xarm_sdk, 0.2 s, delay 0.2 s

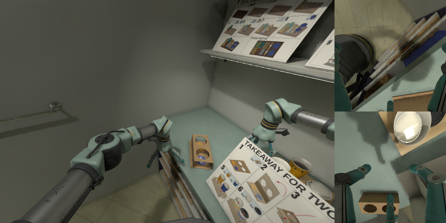R 482 -520 146, 1 0 -100, -73 68 0, 96, tips 0 -56 147, 48 28 147, -49 28 147. L 578 -60 34, 1 0 -100, 100 3 1, 142, tips 0 109 127, 93 -54 131, -95 -55 129. Base. Camera 115 -16 652, 83 -11 -54, -13 -99 0
right.set_servo_cartesian([481.5, -519.7, 145.8, -179.8, 0.4, -133.2])
right.set_gripper_position(577)
right.move_thumb(0.0, -56.3, 146.6)
right.move_index(48.5, 27.9, 146.9)
right.move_middle(-49.0, 28.1, 146.9)
left.set_servo_cartesian([578.3, -59.8, 33.6, 179.6, 0.1, 91.6])
left.set_gripper_position(850)
left.move_thumb(0.0, 108.8, 127.1)
left.move_index(92.6, -53.6, 130.8)
left.move_middle(-95.1, -54.8, 129.2)
base.move(0.0, 0.0, 0.0)

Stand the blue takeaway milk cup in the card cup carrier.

right.set_servo_cartesian([414.9, -612.7, 140.3, -180.3, 0.1, -134.3])
right.set_gripper_position(578)
right.move_thumb(0.0, -56.6, 146.6)
right.move_index(48.7, 28.1, 146.8)
right.move_middle(-49.1, 28.8, 146.8)
left.set_servo_cartesian([578.6, -59.9, 33.1, 179.6, 0.1, 91.6])
left.move_thumb(0.0, 109.2, 127.7)
left.move_index(96.0, -55.8, 128.0)
left.move_middle(-95.3, -55.0, 128.9)
base.move(0.0, 0.1, 0.0)
